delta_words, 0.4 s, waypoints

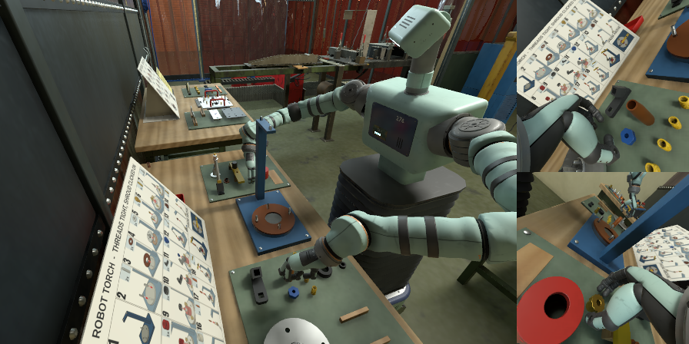R -21 600 869, 0 100 0, -1 0 -100, 37, tips 13 14 104, 20 64 105, 5 64 105. L 103 544 350, 0 100 0, 100 0 6, 14, tips 14 -19 90, 15 -56 91, 5 -36 63. Base. Camera 624, 1 55 84, 100 -1 0

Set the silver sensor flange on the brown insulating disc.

R right 0 close 1t500501500i500500500m500500500 L left 1 up 5 near 97 ccw 11 close 3t500497500i500503499m500500499 B500500500
